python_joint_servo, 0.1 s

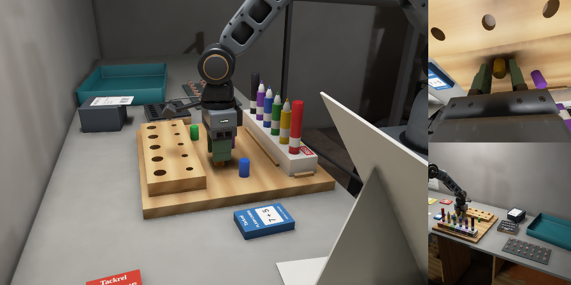R joints 14 35 105 0 40 -18, 497 -113 57, 0 0 -100, 7 -100 0, 36. Torso joints 464. Base. Camera 610 550 386, -14 -90 -42, -99 16 -2
arm.servo_j([0.252, 0.617, 1.837, -0.004, 0.689, -0.316])
arm.gripper.move(0.036)
torso.move(0.464)
base.move(0.000, 0.000, 0.000)

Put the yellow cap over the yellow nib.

arm.servo_j([0.252, 0.634, 1.837, -0.004, 0.673, -0.316])
